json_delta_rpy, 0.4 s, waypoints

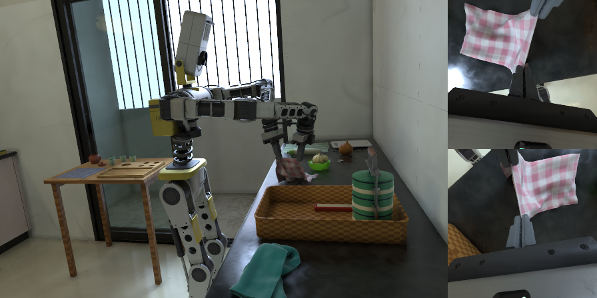R 514 -27 123, -20 15 -97, 38 92 6, 2. L 424 14 121, 23 -9 -97, -38 -92 0, 2. Base. Camera 605 -1472 495, -27 94 -21, 96 26 -9

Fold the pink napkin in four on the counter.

{"right": {"position": {"x": -15.7, "y": -36.7, "z": -38.7}, "rotation": {"roll": -0.5, "pitch": 0.1, "yaw": 0.1}, "grip": 0.01}, "left": {"position": {"x": -15.3, "y": -36.4, "z": -39.1}, "rotation": {"roll": -0.1, "pitch": 0.0, "yaw": 0.0}, "grip": 0.00}}
